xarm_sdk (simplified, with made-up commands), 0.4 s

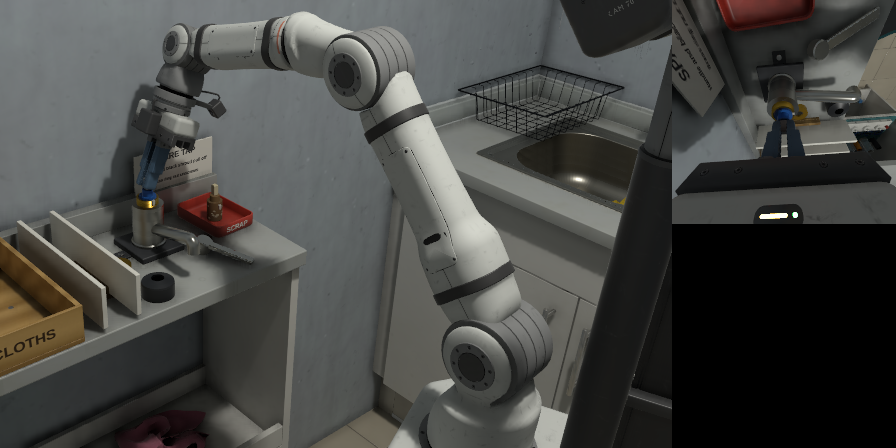R 684 -108 127, 14 37 -92, -94 35 0, 8. Camera -69 909 724, 33 -82 -47, -91 -41 7
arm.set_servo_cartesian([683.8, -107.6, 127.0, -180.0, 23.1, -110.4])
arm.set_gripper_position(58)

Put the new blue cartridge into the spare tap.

arm.set_servo_cartesian([683.8, -107.6, 126.7, -179.8, 23.1, -110.3])
arm.set_gripper_position(228)
